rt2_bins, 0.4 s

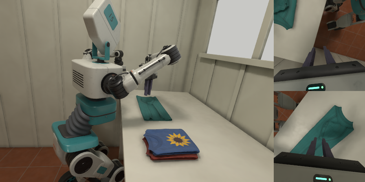R 423 -69 92, 0 0 -100, 100 7 0, 24. L 347 237 92, 0 0 -100, -99 11 0, 37. Base. Camera -344 -832 434, 63 72 -29, 77 -63 9

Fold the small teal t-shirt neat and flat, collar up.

0 146 131 128 128 129 87 183 139 112 127 128 129 148 182 128 128 128
